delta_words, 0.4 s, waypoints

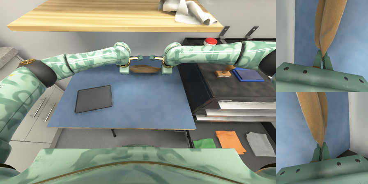R 157 433 440, 1 89 47, 3 -47 88, 5. L -70 434 445, 2 88 47, -2 47 -88, 7. Base. Head 0 58. Camera 1304, 0 85 53, 100 0 0

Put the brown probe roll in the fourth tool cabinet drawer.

R left 6 up 14 near 38 tipaway 0 close 5 L left 8 up 15 near 38 tipleft 1 close 1 B500500500
